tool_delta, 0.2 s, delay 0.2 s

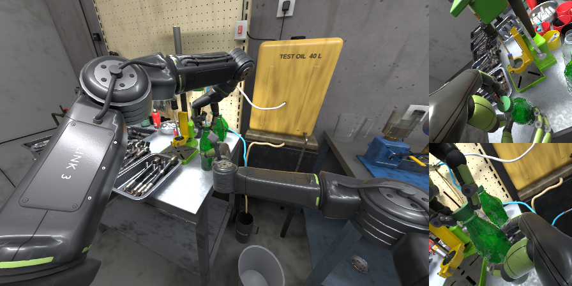R -27 295 493, -64 33 69, 71 -7 70, 48, tips 16 13 124, 21 76 125, 4 76 125, -12 72 121, -28 72 109. L -31 193 490, -2 100 -1, 94 1 -33, 26, tips 15 -26 125, 24 -69 126, 6 -64 126, -10 -40 66, -21 -39 60. Camera 390, 0 47 88, 100 0 0

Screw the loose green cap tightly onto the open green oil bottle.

R499500501500500500485t499535491i501480495m500488497r500496499l500500500 L501499501500500550481t502479493i499511497m500508496r500500496l501499496
